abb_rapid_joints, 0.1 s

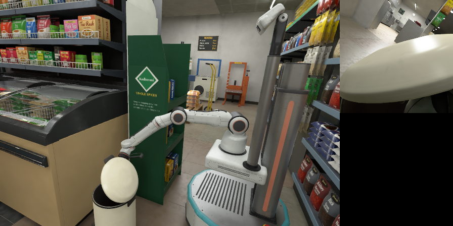R joints -21 81 50 -92 -75 79, 631 447 343, -10 32 -94, -20 92 33, 54, tips 21 29 177, 34 104 178, 9 104 178, -14 57 94, -30 56 85. Torso joints 181. Camera -14 1073 1093, 43 -86 -28, -89 -46 5
MoveAbsJ [-20.9,81.0,50.4,-91.6,-75.2,78.8], vmax, fine, tool0;
g_MoveTo 53.9;
Set_thumb [21.4,28.9,176.6];
Set_index [33.9,104.1,177.7];
Set_middle [8.7,104.1,177.9];
Set_ring [-13.8,56.9,94.0];
Set_little [-29.9,56.0,84.8];
Set_torso [180.9];

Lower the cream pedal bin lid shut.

MoveAbsJ [-20.9,80.9,50.6,-91.6,-75.1,78.6], vmax, fine, tool0;
g_MoveTo 53.6;
Set_thumb [21.2,28.7,176.6];
Set_index [33.9,104.9,178.0];
Set_middle [8.7,104.6,177.9];
Set_ring [-13.9,56.9,93.7];
Set_little [-29.8,55.9,84.2];
